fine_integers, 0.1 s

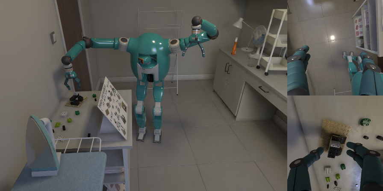R 506 -554 877, 2 8 -100, -25 97 7, 58, tips 0 -38 145, 12 37 147, -12 38 146. L 359 379 1152, 22 0 -97, 0 -100 0, 126, tips 0 75 145, 12 -74 147, -12 -74 147. Base. Camera 1831 260 1618, -86 -15 -49, -17 99 -1
50641,-55399,87650,-3846,30900,1199,5827,0,-3818,14526,1151,3677,14658,-1152,3762,14627,35896,37902,115207,-31207,-17,-3514,12610,0,7515,14544,1152,-7407,14654,-1151,-7407,14654,0,0,0

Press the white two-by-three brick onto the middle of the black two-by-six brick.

50634,-55398,87607,-3846,30903,1199,5828,0,-3788,14506,1152,3681,14659,-1151,3762,14623,35893,37906,115196,-31207,-17,-3512,12610,0,7515,14544,1151,-7407,14654,-1152,-7407,14654,100,152,-9
